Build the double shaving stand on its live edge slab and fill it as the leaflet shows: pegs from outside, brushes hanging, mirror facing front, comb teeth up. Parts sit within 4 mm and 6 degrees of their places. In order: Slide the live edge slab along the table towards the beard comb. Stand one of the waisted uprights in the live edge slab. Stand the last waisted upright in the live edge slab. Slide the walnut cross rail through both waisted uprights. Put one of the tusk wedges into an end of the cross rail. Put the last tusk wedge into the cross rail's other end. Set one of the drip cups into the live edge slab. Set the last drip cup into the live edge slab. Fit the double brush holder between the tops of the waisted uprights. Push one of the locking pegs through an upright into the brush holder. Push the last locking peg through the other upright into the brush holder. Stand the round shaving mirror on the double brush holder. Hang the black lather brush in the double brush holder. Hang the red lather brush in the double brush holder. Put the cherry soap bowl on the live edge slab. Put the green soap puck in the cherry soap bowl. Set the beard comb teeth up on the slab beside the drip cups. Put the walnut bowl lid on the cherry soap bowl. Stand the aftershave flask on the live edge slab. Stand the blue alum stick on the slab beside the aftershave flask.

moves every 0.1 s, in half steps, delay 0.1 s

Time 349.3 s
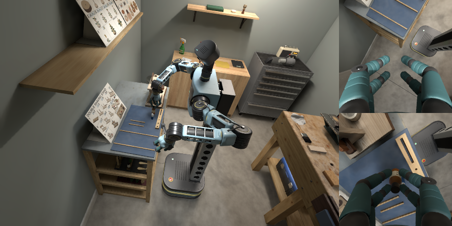C542 R497758558500600501580500440012t518486631i519514631m481515632r481484632e540687619 L513702404478593528591509540021t519518631i519481631m481481631r481518631e602651390

R493472509
R482444514m500494498r500507498
R469412522
R460392529
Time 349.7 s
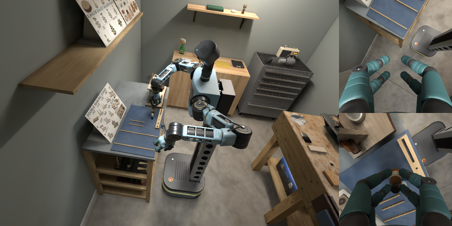C542 R494752560500600501580500440012t518486631i519514631m481515631r481484632e540684620 L513702404478593528591509540021t519518631i519481631m481481631r481518631e602651390

R455378537r500507498
R452374540
R454374546m500493497r500508497
R453376552
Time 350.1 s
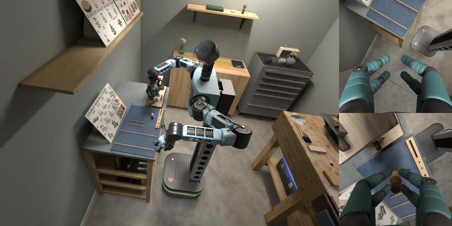C542 R487734565500600500580500440012t518486631i519514631m481515631r481484632e539678621 L513702404478593528591509540021t519518631i519481631m481481631r481518631e602651390

R456378561
R455382567r500508497
R458386573m500492497r500509497
R460390579e490458497
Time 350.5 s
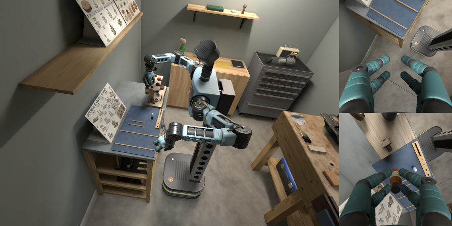C542 R479712576500600500580500440012t518486631i519514631m481515631r481485631e538671622 L513702404478593528591509540021t519518631i519481631m481481631r481518631e602651390

R460396590e495452495
R463404598e497438496
R468414609m500491497e501442496
R473426617e506446497
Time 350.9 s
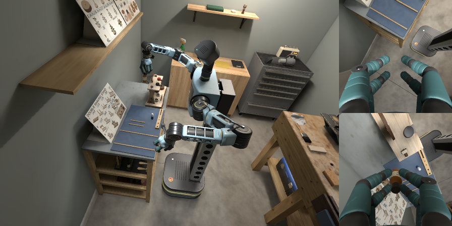C542 R472693591501600500580499440012t518486631i519514631m481515631r481485631e537663621 L513702405478593528591509540021t519518631i519481631m481481631r481518631e602651390

R477442628r500510497e506458497
R485460635
R494486640m500490497r500510496
R502510641
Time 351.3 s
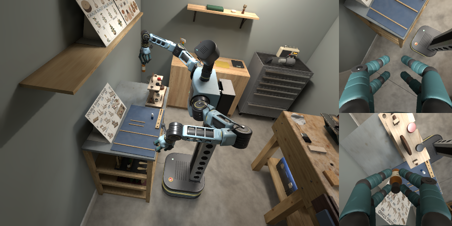C542 R467682613500600499580499440012t518486631i519514631m481515631r481485631e538655620 L513702405478593528591509540021t519518631i519481631m481481631r481518631e602651390

R513536637
R522558630
R529578617
R535592603m500489496r500510496
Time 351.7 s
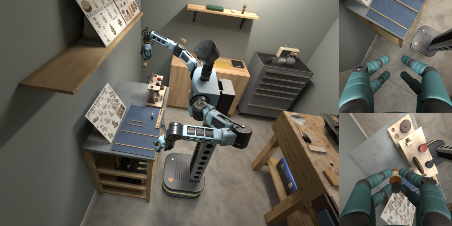C542 R469688639500600499580499440012t518486631i519514631m481515631r481485631e540657622 L513702405478593528591509540021t519518631i519481631m481481631r481518631e602651390

R541604590504500502500
R544614578
R548620565m500488496
R549624555
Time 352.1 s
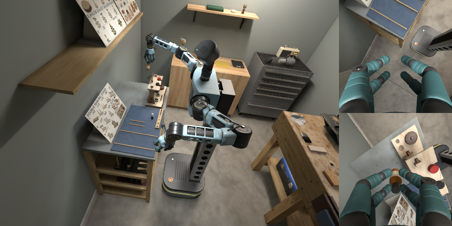C542 R475704654500600500580500440012t518486631i519514631m481515631r481485631e545662626 L513702405478593528591509540021t519518631i519481631m481481631r481518631e602651390

R551626545
R552628537m500488496r500511496
R551628529
R550628519
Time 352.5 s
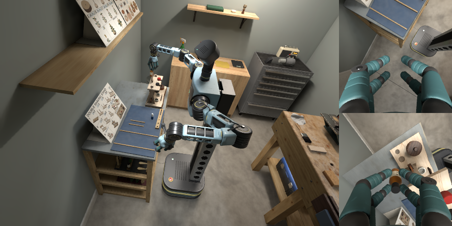C542 R484727662500600500580500440012t518486631i519514631m481515632r481485631e553669629 L513702405478593528591509540021t519518631i519481631m481481631r481518631e602651390

R542622501m500488495
R530610484
R516586470m500487495r500512496
R506562467
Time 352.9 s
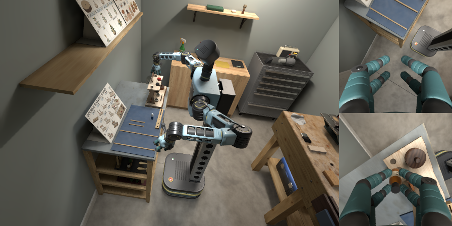C542 R491752663500600500580500440012t518486631i519514631m481515631r481485631e557675629 L513702405478593528591509540021t519518631i519481631m481481631r481518631e602651390

R503532476r500512495
hold
Rm500487495r500513495
R502498498
